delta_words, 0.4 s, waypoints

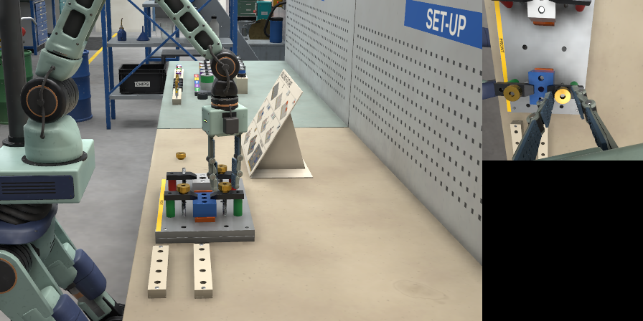R -34 510 1507, 1 100 0, 93 0 38, 41. Base. Camera 630, 0 29 96, 100 -1 0

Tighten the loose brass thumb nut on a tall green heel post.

R right 0 ccw 45 B500500500
